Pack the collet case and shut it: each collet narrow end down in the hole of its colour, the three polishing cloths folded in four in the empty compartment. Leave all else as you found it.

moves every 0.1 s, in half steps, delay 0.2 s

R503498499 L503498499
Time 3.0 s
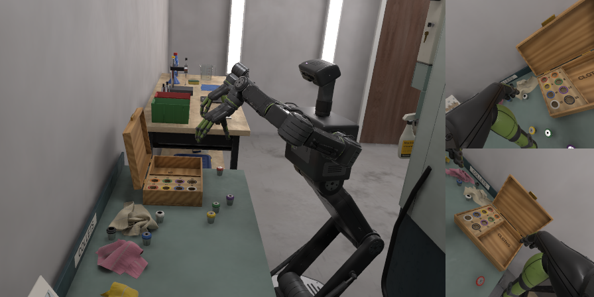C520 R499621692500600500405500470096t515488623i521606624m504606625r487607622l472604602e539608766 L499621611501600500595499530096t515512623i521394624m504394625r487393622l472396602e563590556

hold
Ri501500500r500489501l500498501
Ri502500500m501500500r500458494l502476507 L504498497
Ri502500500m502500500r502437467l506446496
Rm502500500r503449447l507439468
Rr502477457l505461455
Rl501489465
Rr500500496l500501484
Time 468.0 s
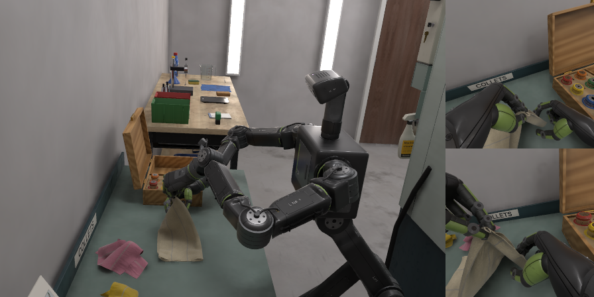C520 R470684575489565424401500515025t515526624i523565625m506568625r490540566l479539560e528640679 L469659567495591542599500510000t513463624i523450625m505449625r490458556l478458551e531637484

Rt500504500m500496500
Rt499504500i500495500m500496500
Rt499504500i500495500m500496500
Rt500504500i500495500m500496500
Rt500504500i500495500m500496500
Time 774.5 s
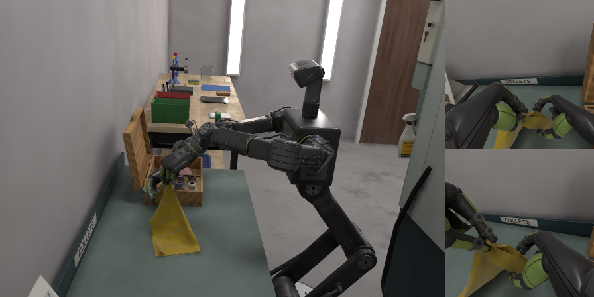C520 R456670576523564427404503472041t515519624i524575625m506575625r490540566l479539559e509637684 L461648571476595521581507559000t513462625i524452625m506451626r490457556l478459551e552600525

Rt500504500i500495500m500495500
R503496504500498500500t500504500i500495500m500495500
Rt500504500i500495500m500495500
Rt500504500i500495500m500495500
Rt500504500i500495500m500495500
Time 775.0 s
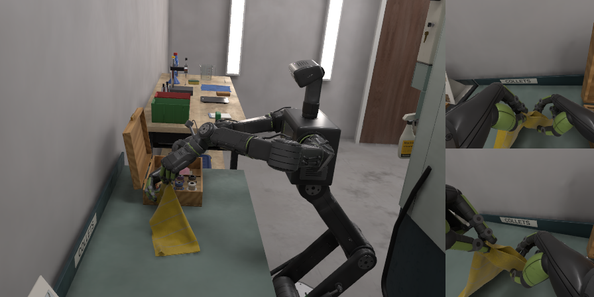C520 R456669577524564427404503471029t515524624i524568625m506567625r490540566l479539559e509637685 L461648571476595521581507559000t513462625i524452625m506451626r490457556l478459551e552600525

Rt500505500i500495500m500495500
Rt500505500i500495500m500495500
Rt500505500i500495500m500495500
Rt500505500i500494500m500495500
Rt500505500i500494500m500495500
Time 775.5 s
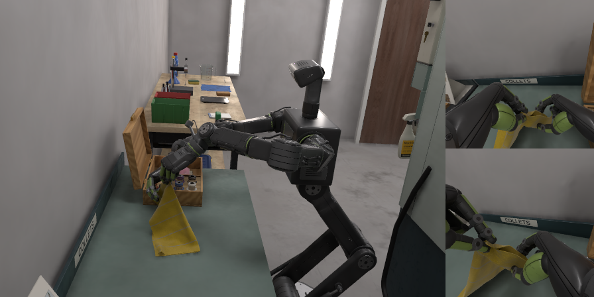C520 R456669577524564427404503471014t515531624i524560626m506560625r490540566l479539559e509637685 L461648571476595521581507559000t513462625i524452625m506451626r490457556l478459551e552600525

Rt500505500i500494500m500495500
Rt499505500i500494500m500494500
Rt499505500i500494499m500494500
Rt500506500i500494499m500494500
Rt500508499
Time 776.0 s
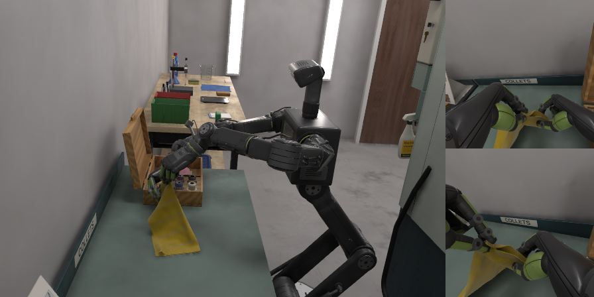C520 R456669577524564427404503471000t515537625i524552626m506552626r490540566l479539559e509637685 L461648571476595521581507559000t513462625i524452625m506451626r490457556l478459551e552600525

Rt501516495i497492497m499492495r500500499
Rt502529488i495487494m498485491r500500497l501501498
Rt504539481i493483492m497480488
Ri494483492r500500497l501500497
Rr500500497l500500498
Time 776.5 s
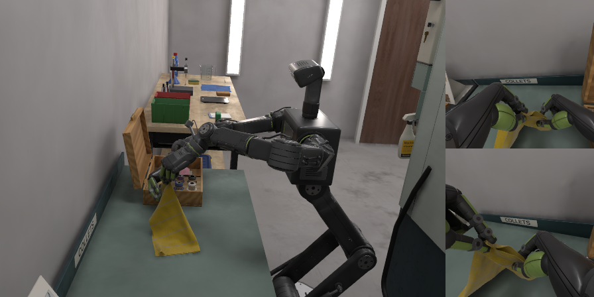C520 R456669577524564427404503471000t515537626i524548625m506551627r490540564l479539558e509637685 L461648571476595521581507559000t513462625i524452625m506451626r490457556l478459551e552600525

Rl500500498
Rr500500497l500500498
Rl501501498
Rr500501497l501501498
Rr500501497l500501498
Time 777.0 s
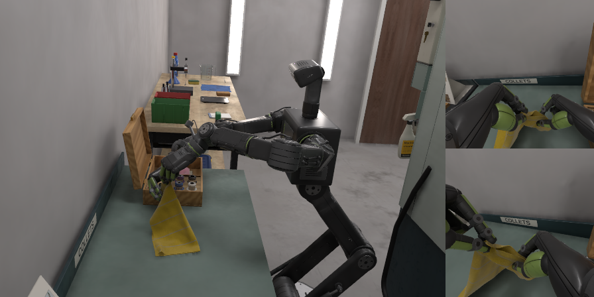C520 R456669577524564427404503471000t515538626i525548625m507550627r490540560l479540554e509637685 L461648571476595521581507559000t513462625i524452625m506451626r490457556l478459551e552600525

Rl500500498
R504494502502502501500r500501498l500501498 L502494501500502500500
R504484502504502502500l500501499 L503486499502504501500
R504474505505502503500r500501499 L504476497505508503500
R504470505507502504500r500501499 L504472497507510504500e516496491
R504466505509504505500 L503470495507512504500
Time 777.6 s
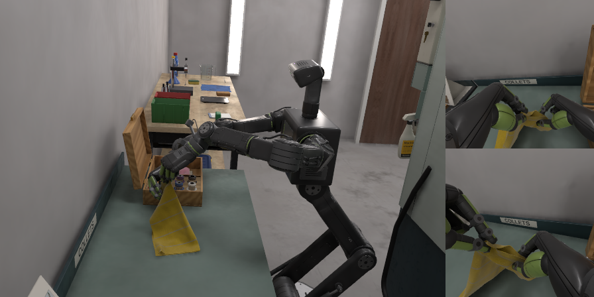C520 R456667577522566428404502473000t515538626i525548625m507550627r490542557l478542551e508634685 L461646570477594524582506556000t513462625i524452625m506451626r490457556l478459551e554600524

R506462506510504503500r500501499 L503466495507514504500
R505460507510504503500 L503466495507514504500
R505456507510504503500 L502462496506514506500
R505452507512504504500 L503458495509514505500
R507446508512504504500 L502454496509516505500
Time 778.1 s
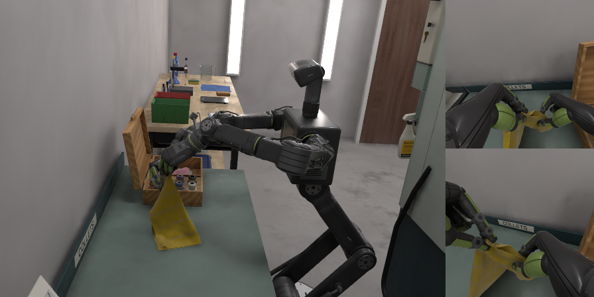C520 R456657578517573434403501476000t515538626i525548625m507550627r490543556l478542551e508625685 L461637569477591533589506546000t513462625i524452625m506450626r490457556l478459551e559600521

R508440511513504505500 L502450496509518505500
R508434514515506506500 L503446499509518505500
R508428515517508507500 L502444501507520504500
R508424518519510506500 L499442502507522504500
R508420523521510507500 L497442505507522504500
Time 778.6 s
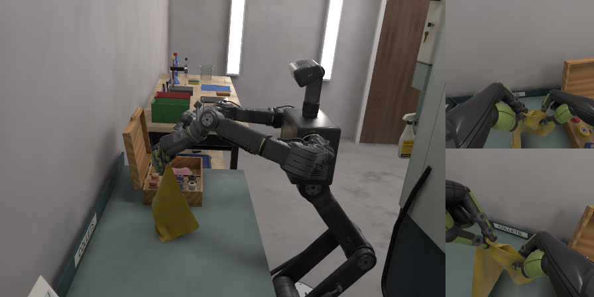C520 R457641581510582444402499482000t515538626i525548625m507550627r490543556l478542551e508611683 L461624568480587544595506531000t513462625i524452625m506450626r490457556l478459551e561600520

R508420523521510507500 L498442508505522503500
R507424524521510507500 L497442510505522503500
R507428524521510507500 L498446512508520502500e481486515
R505434525519510506500 L497450514506516501500e482484516
R505442525516510504500 L499454515505512503500e481486515
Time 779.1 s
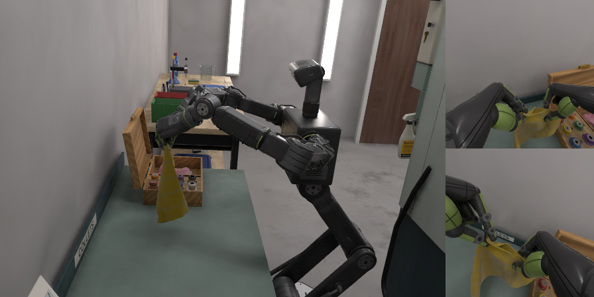C520 R457621587500592461400496491000t515538626i525548625m507550627r490543556l478542551e514595678 L460609570488584554599507511000t512462625i524452625m506450626r490457556l478459551e558598523

R505446525513510505500 L498460517505512503500
R503454524513508505500 L498466517504510500500
R501460523512508504500 L497468519504510500500
R501464523510508503500 L497472519504510502500
R502466522510508503500 L498474517504508502500
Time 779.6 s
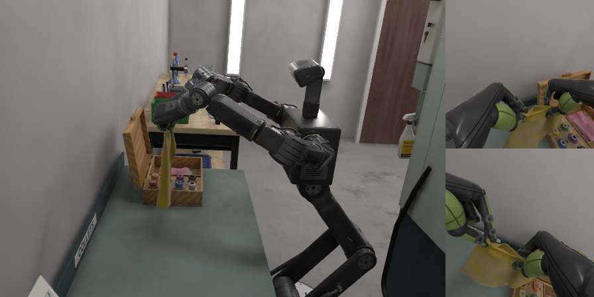C520 R457608593493596474400493499000t515538626i525548625m507550627r490543556l478542551e520586673 L459598574493581559600508501000t512462625i524452625m506450626r490457556l478459551e553595527

R503470520510506503500 L498476517503508499500
R503474520510506503500 L499478515503508499500
R502476517510506503500 L499480515504506502500
R502482513506504501500 L501486512502504501500
R504488509 L502492505
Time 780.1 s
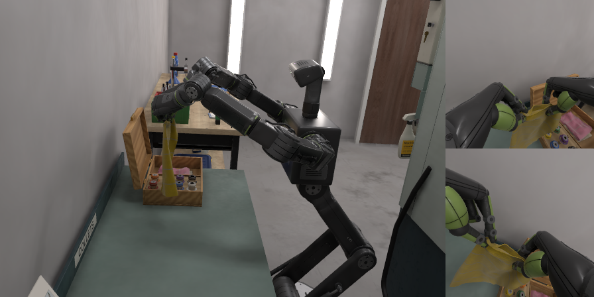C520 R457601598490598482401490504000t515538626i525548625m507550627r490543556l478542551e523582670 L458593578497579562599508494000t512462625i524452625m506450626r490457556l478459551e549593530

R503496506
hold
hold
hold
hold
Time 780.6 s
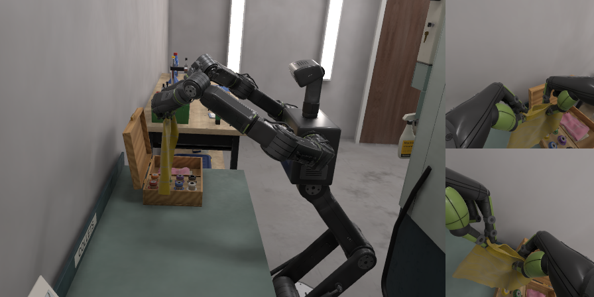C520 R457600599489598485401490505000t515538626i525548625m507550627r490543556l478542551e525581668 L458592579498578562599508493000t512462625i524452625m506450626r490457556l478459551e548593531

hold
hold
hold
hold
hold
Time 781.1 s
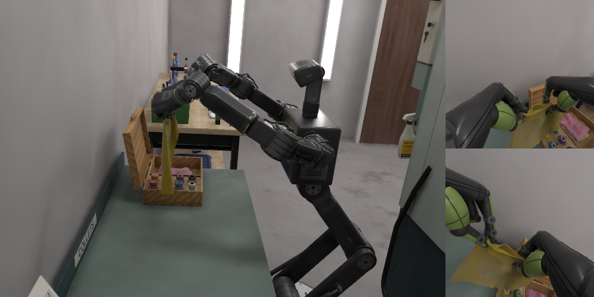C520 R457600599489598485401490505000t515538626i525548625m507550627r490543556l478542551e525581668 L458592579498578562599508493000t512462625i524452625m506450626r490457556l478459551e548593531

hold
hold
hold
hold
hold
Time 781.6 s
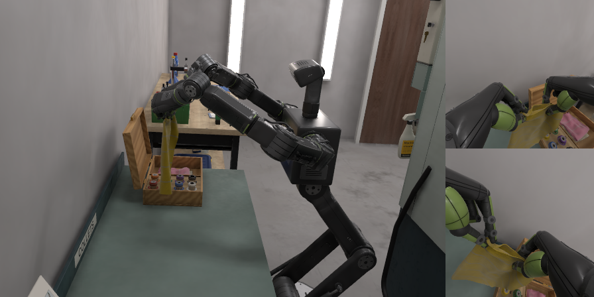C520 R457600599489598485401490505000t515538626i525548625m507550627r490543556l478542551e525581668 L458592579498578562599508493000t512462625i524452625m506450626r490457556l478459551e548593531

hold
hold
hold
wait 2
R500498516502502501500 L500496513500500500500
R498496529 L497494526500502500500
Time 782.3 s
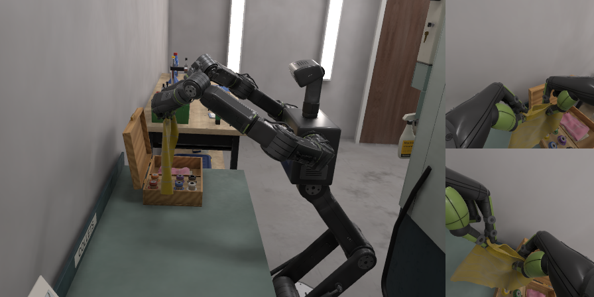C520 R457600599489598485401490505000t515538626i525548625m507550627r490543556l478542551e525581668 L458592579498578562599508493000t512462625i524452625m506450626r490457556l478459551e548593531

R495494538 L497494535
R496496541 L495494538500502500500
R495496543500502500500 L494494540502502501500
R496496546 L494494540502502501500
R497494548 L494494545500502500500
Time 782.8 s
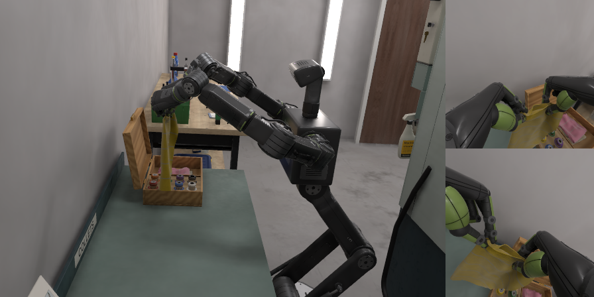C520 R456599606489598485401490506000t515538626i525548625m507550627r490543556l478542551e522580677 L456591587499578563599508491000t512462625i524452625m506450626r490457556l478459551e545592534

R495494552501502498500 L493494551500502500500
R493494560 L492492557500504500500e480486528
R493496564500502500500 L492492561e481484531
R493496571502502501500 L491494568502502501500e476488532
R490496577502504501500 L488496573502504501500e473492538
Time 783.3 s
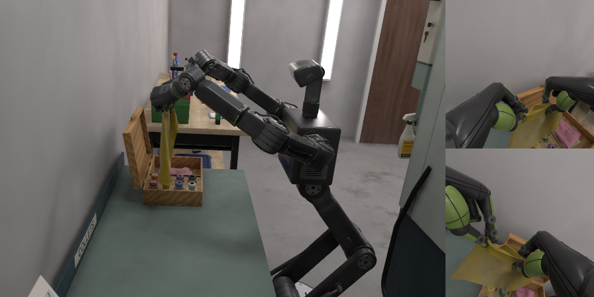C520 R453598620489598486401490508000t515538626i525548625m507550627r490543556l478542551e519579690 L454590600501577563599508488000t512462625i524452625m506450626r490457556l478459551e540588540

R490496581500504500500 L487496579500504500500
R489498587501504498500 L486496585500506500500
R489498592501504498500 L485498590500506500500
R488498594502504501500 L484500592502506501500
R490500595502504501500 L484500592502504501500
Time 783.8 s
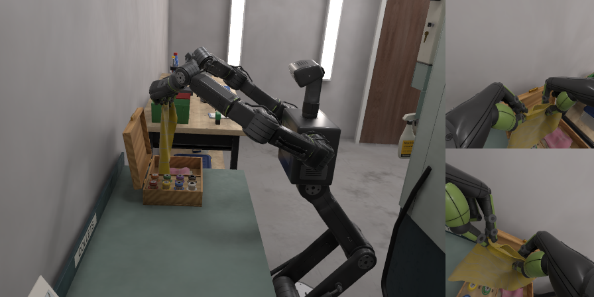C520 R450597641488599488401490511000t515538626i525548625m507550627r490543556l478542551e519580708 L450590621504577564598508484000t512462625i524452625m506450626r490457556l478459551e532586553

R489502592501506498500 L484502589500504500500
R489504587501506498500 L484504584500506500500
R490506581 L484504580502506501500
R492506573502504501500 L486506572502504501500
R493506564502506501500 L486508563502504501500
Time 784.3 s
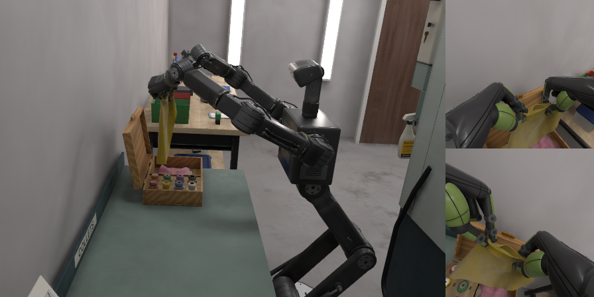C520 R447598665488599489402490515000t515538626i525548625m507550627r490543556l478542551e522583725 L445591645508576564597508479000t512462625i524452625m506450626r490457556l478459551e524586572

R493508555503506499500 L489510553
R495512547503506499500 L490512544502504501500
R495514538 L490514535
R495516531502504501500 L491518529500502500500
R497518523500504500500 L493518521500502500500
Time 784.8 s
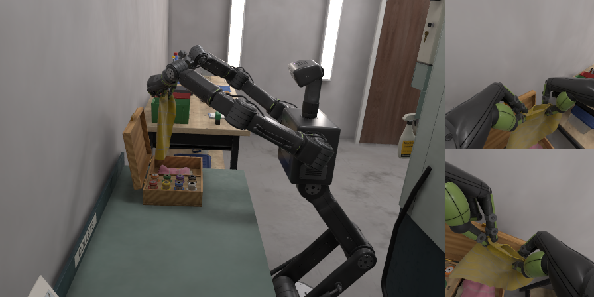C520 R444602681488599491403490520000t515538626i525548625m507550627r490543556l478542551e524586734 L442594662510575565597508475000t512462625i524452625m506450626r490457556l478459551e521589587

R498518517500504500500 L495518513
R499518511 L496520507502502501500
R499518506 L498520504
R498518504500502500500 L499520502
R499518502 L500518500
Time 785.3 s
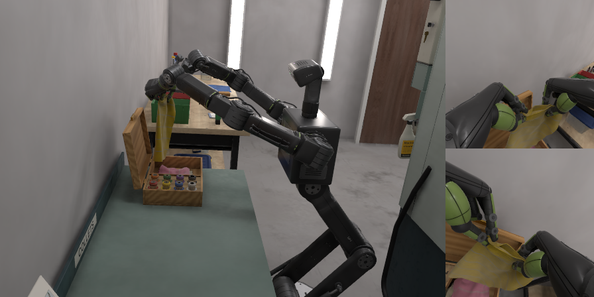C520 R443607687487599492403490523000t515538626i525548625m507550627r490543556l478542551e524589737 L439600668512575565596508473000t512462625i524452625m506450626r490457556l478459551e519593592

R500518500 L498516499500502500500
R500514500 L499514497
R502506501 L502510496
hold
R504498497
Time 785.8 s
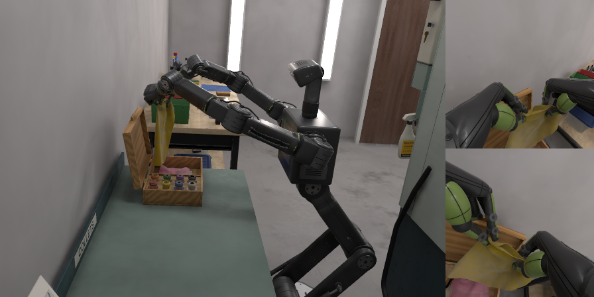C520 R442612689488599492403490523000t515538626i525548625m507550627r490543556l478542551e524591739 L438605669513574566596508472000t512462625i524452625m506450626r490457556l478459551e518595592

hold
hold
hold
hold
hold
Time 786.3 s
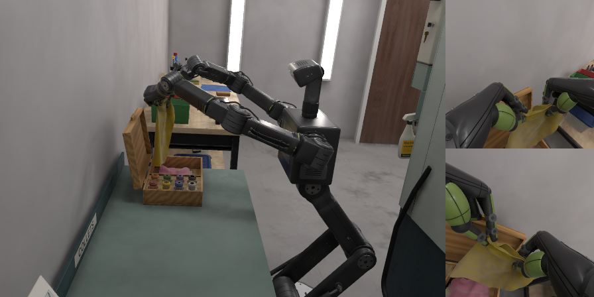C520 R442612689488599492403490523000t515538626i525548625m507550627r490543556l478542551e524592739 L438605669513574566596508472000t512462625i524452625m506450626r490457556l478459551e518595592

hold
hold
hold
hold
hold
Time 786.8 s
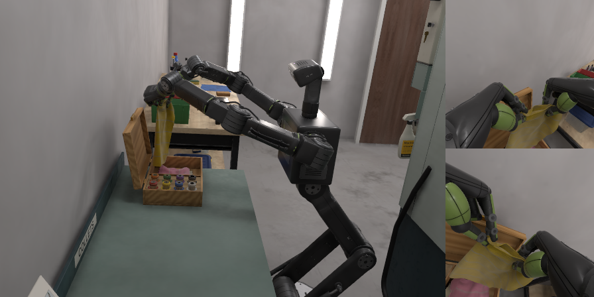C520 R442612689488599492403490523000t515538626i525548625m507550627r490543556l478542551e524592739 L438605669513574566596508472000t512462625i524452625m506450626r490457556l478459551e518595592

hold
R500504500 L501504498
R495512504 L497512501
R492518507 L494518503
R492522507 L493522505497500501500
R499526506500498500500 L500530504497498501500
R509530505498496499500 L511534501495498502500e498504478
R518532501496494500500 L523534495495498502500
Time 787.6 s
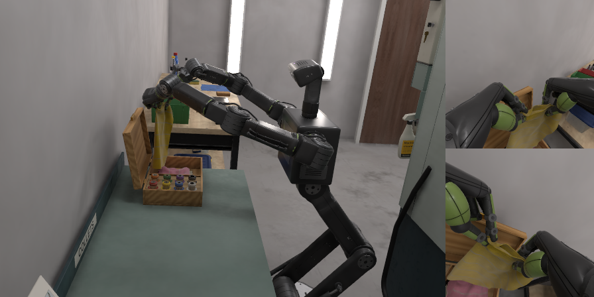C520 R440617691488599492403490523000t515538626i525548625m507550627r490543556l478542551e524594741 L436610671513575565596508472000t512462625i524452625m506450626r490457556l478459551e517598594

R527532496496490500500 L532534492495496502500
R530530496496490500500 L537534490493496501500
R532530495496492498500 L537532490493498501500
R533528493496492498500e514510521 L536532488495498502500
R534528491496492500500 L537530486496498500500
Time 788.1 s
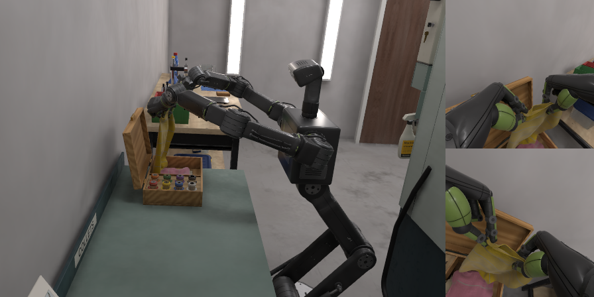C520 R445627691489599488402491517000t515538626i525548625m507550627r490543556l478542551e527600748 L443620671510578561596507475000t512462625i524452625m506450626r490457556l478459551e518596582

R534528491496492500500 L539530487496498500500
R534528491496492498500 L541530488495500502500
R534528491496494498500 L541532488493500501500
R534528491496494498500 L539532487494498499500e513478484
R535528494496492498500 L539530487496498500500
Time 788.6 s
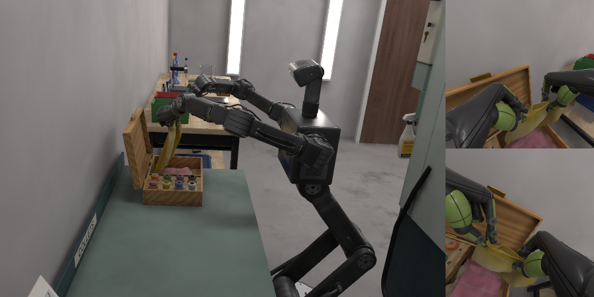C520 R454635689491598484401493510000t515538626i525548625m507550627r490543556l478542551e531604754 L453630669509581558597507475000t512462625i524452625m506450626r490457556l478459551e521592574

R537528495496492498500 L540528490496500500500
R537526495496494498500 L541530491496500500500
R537526495496494498500 L541530491496500500500
R537528495496494498500 L541530491494500499500
R537526495496494498500 L540530490
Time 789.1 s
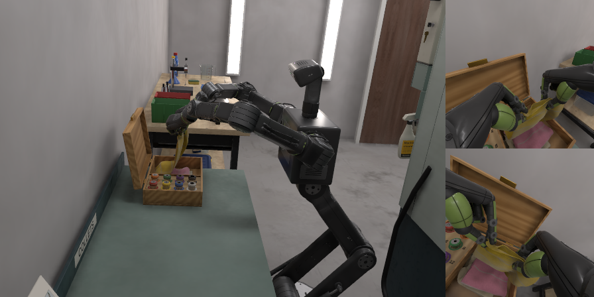C520 R463643687493598480400494504000t515538626i525548625m507550627r490543556l478542551e536608759 L463638667508583555597506476000t512462625i524452625m506450626r490457556l478459551e525585571

R537526495496496498500 L541530491496500500500e512478504
R537528495496496498500 L541530491496500500500e512478507
R534524496496494498500 L539528491496500498500e510482507
R531522497496494498500 L536526492496500498500
R527518496 L532524492496502500500
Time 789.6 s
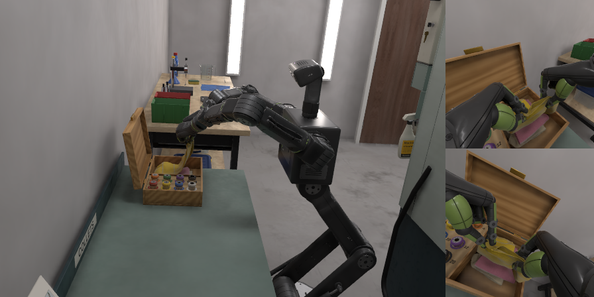C520 R473651686496597477400496500000t515538626i525548625m507550627r490543556l478542551e540612763 L473646666509585552597505476000t512462625i524452625m506450626r490457556l478459551e528579572

R524516497498496499500 L527520492496500500500
R521512495 L523516492
R515508497498498499500 L517512493498500499500
L512508495
R504500500
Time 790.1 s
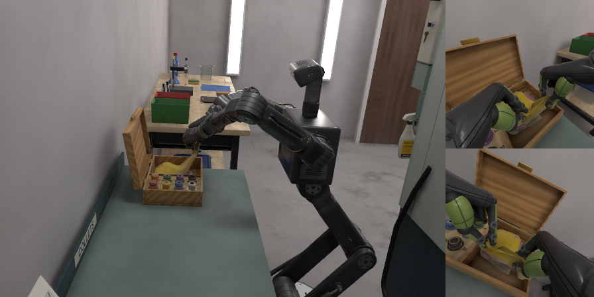C520 R479656685498597475400497496000t515538626i525548625m507550627r490543556l478542551e543614766 L480652665509586550597504476000t512462625i524452625m506450626r490457556l478459551e528580571

hold
hold
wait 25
R505494498 L508498493498500499500
R512494499499498497500 L513498493496502498500
R516494500500498496500 L516498495497502496500
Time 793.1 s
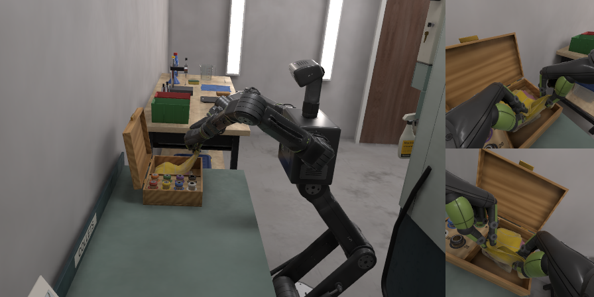C520 R480657685498597474400497496000t515538626i525548625m507550627r490543556l478542551e544615766 L480652665509586550597503476000t512462625i524452625m506450626r490457556l478459551e528580571

R519496499500498496500 L521500495498502495500
R521496500500498496500 L522500494498504495500
R522494498500498496500 L521498495497504496500
R522494498500500496500 L521498495497502496500
R521494500501500494500 L521500495498502495500e506490501
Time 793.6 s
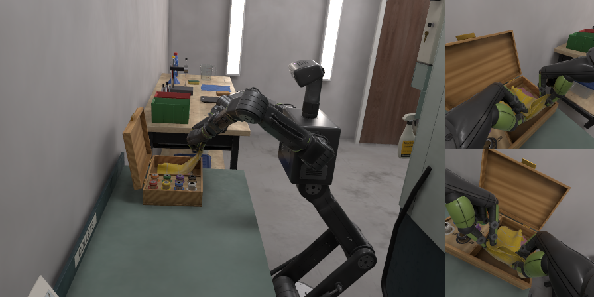C520 R484657685502597474400501495000t515538626i525548625m507550627r490543556l478542551e545614767 L484652665514586549596500474000t512462625i524452625m506450626r490457556l478459551e529578571

R519494499500498496500 L519500494
R514496499499498497500 L515498494499502497500
L510498494498502499500
R503496499
hold
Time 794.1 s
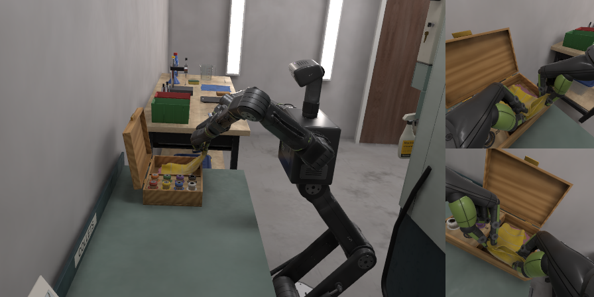C520 R489656685506596474400505494000t515538626i525548625m507550627r490543556l478542551e546614767 L489652665518586548596496472000t512462625i524452625m506450626r490457556l478459551e531576571

L503502495498500499500
hold
hold
R495496497 L493498492499500502500
R484496496499500502500 L485498490498498504500
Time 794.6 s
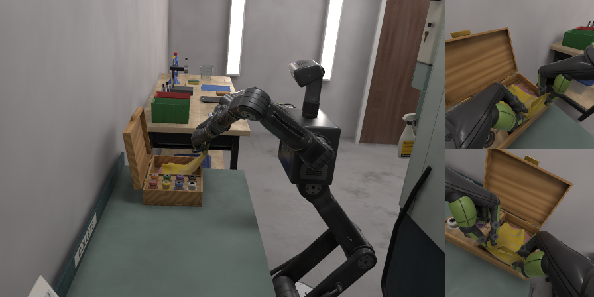C520 R489656685506596474400505494000t515538626i525548625m507550627r490543556l478542551e546614767 L489652665518586547596496472000t512462625i524452625m506450626r490457556l478459551e531576571

R476498494499500506500 L477498488497498505500
R472500494499500506500 L472498489498498508500
R467502494499500506500e489496494 L467500489497498510500
R464504494498500508500 L465504488497498510500e488516501
R464508494496498507500 L465510488496500507500e481528497
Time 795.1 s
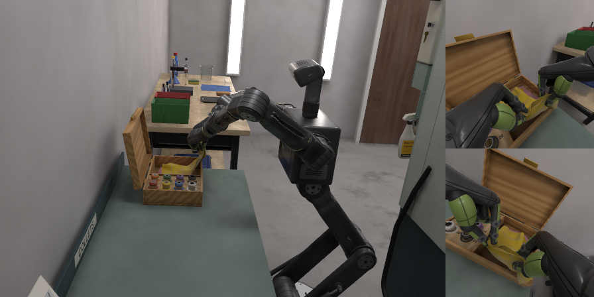C520 R483657684503596473400502494000t515538626i525548625m507550627r490543556l478542551e543614766 L483651664513587547596500473000t512462625i524452625m506450626r490457556l478459551e530577572

R464514494496496503500 L463514489493502505500e479530500
R465520497497496501500 L465520490491502504500e478534502
R469520499496496503500 L468522492493502505500e479538500
R470522497496496503500 L468524492493504505500e480536503
R470520497496496503500 L469524490491504504500e480538503
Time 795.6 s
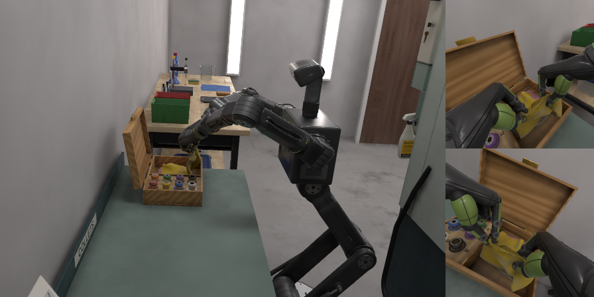C520 R473661683501596471400498491000t515538626i525548625m507550627r490543556l478542551e540616764 L473655663509590543596504471000t512462625i524452625m506450626r490457556l478459551e524586572

R471520498496496503500 L469524490491504504500e480542503
R471522498497496501500 L469528490491502504500e483538507
R471524498496494500500 L471528491489502503500e485528515
R471522498496494500500 L471528491489502503500e488524518
R472522501497496501500 L471528491491502504500e488524518
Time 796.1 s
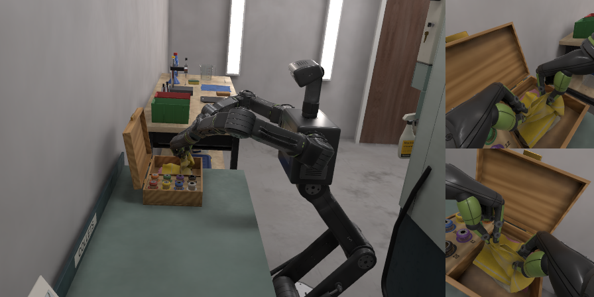C520 R465668682501595468401497487000t515539626i525549625m507550627r490543556l478542551e536618761 L464663663507593536595505468000t512462625i524452625m506450626r490457556l478459551e520595574

R475520500497496501500 L470528488491502504500e488526518
R476518498497496501500 L470526488492502502500e488526518
R476518498498496499500 L472526489492502502500
R479512500 L474520488492502502500
R484510500497498501500 L479518489
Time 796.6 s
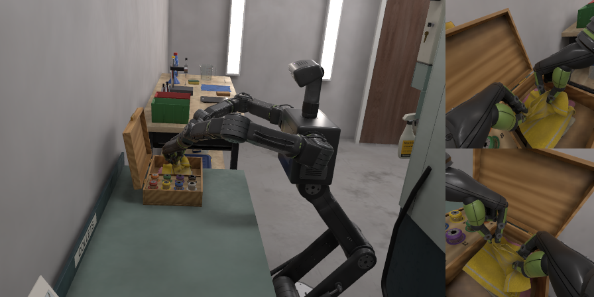C520 R458675681503594465402497483000t516539626i525549625m507550627r490543556l478542551e532621758 L456670663506595530593505465000t512462625i524452625m506450626r490457556l478459551e517601579

R487506502499498502500t504536482 L486512488495500502500
R492502502500498500500 L491508488
R497498501
L497504489
hold
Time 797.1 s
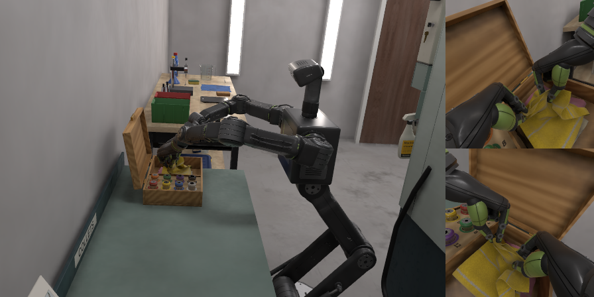C520 R454678681505593464402498481000t516539625i525550626m507550627r490543556l478542551e531622756 L452673662506596527593505464000t512462625i524452625m506450626r490457556l478459551e516604581

hold
R496496503499498506500 L498500492498498504500
R491496504499498511500 L493502492499496506500e498510499
R486496504498496512500 L490502493501494507500e496516498
R485496503498496517500 L488504493501492507500e497514501
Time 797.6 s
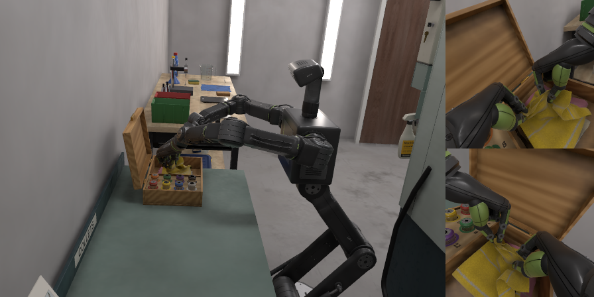C520 R453678681502593464402495480000t516539625i525549625m507550627r490543556l478542551e531623756 L451674663504596527593506464000t512462625i524452625m506450626r490457556l478459551e516605581

R482494504497496519500 L486504492501492510500e496512503
R485496503497494519500 L488504493501492510500e497512501
R485496503497494519500 L489506494501492510500e497514501
R485496503496496516500 L489504494501492510500e498516499
R487496502495496513500 L492502493500494509500e498514499
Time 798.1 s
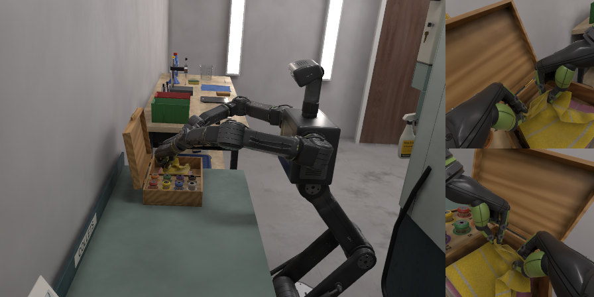C520 R448678681490592462405480476000t516539625i525549625m507550627r490543556l478542551e532625757 L447674663495595530595514471000t512462625i524452625m506450626r490457556l478459551e515608581

R493496501497496510500 L495502493501496507500
R497494501499498506500
R500494500 L499502493499498502500
hold
hold
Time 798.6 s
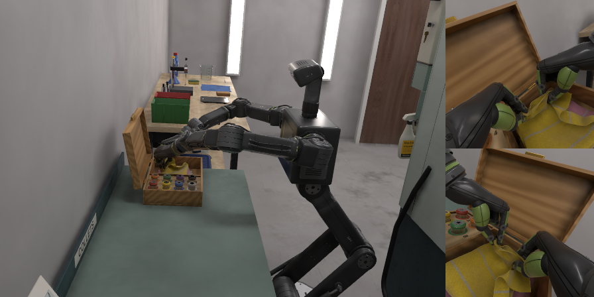C520 R445678681484590460408472474000t516539625i525549625m507550627r490543556l478542551e532627757 L445675664489594532595520474000t512462625i524452625m506450626r490457556l478459551e515610581

R507488499500500500500 L507492492500500500500
R512482499503498499500 L512486491502500496500
R516474500504498497500 L516478491501500494500
R522470498505496496500 L519474490501500494500
R526466498507496495500 L524468490502500492500
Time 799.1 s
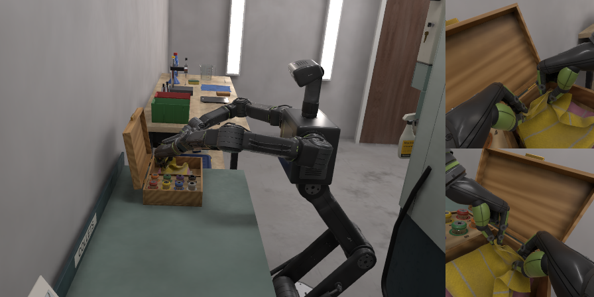C520 R447677682484591461408473473000t516539625i525549625m507550627r490543556l478542551e533625758 L446673664490594533595519474000t512462625i524452625m506450626r490457556l478459551e515608579

R528464499508496493500 L527464492504500493500
R530464500508496493500 L530464491505500491500
R532464499507494495500 L532466492505498491500
R532464499507494495500 L533468493504498493500
R534466500507494495500 L535468494504498493500
